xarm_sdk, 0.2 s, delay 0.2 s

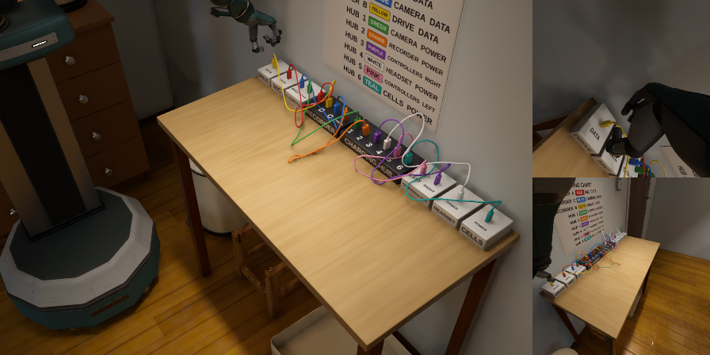R 281 705 99, 29 3 -96, -7 100 1, 16, tips 17 25 106, 17 68 108, 6 43 74. Base. Camera 1473 -61 897, -62 38 -68, 56 83 -5
arm.set_servo_cartesian([281.1, 705.3, 98.5, 179.7, 17.1, -176.2])
arm.set_gripper_position(143)
arm.move_thumb(16.7, 24.7, 106.4)
arm.move_index(17.0, 68.5, 107.8)
arm.move_middle(6.0, 43.2, 74.1)
base.move(0.0, 0.0, 0.0)

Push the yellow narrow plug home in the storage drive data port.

arm.set_servo_cartesian([289.9, 611.9, 116.4, 180.1, 19.9, -176.0])
arm.set_gripper_position(146)
arm.move_thumb(16.6, 24.3, 106.4)
arm.move_index(16.7, 68.6, 107.7)
arm.move_middle(6.0, 43.2, 74.0)
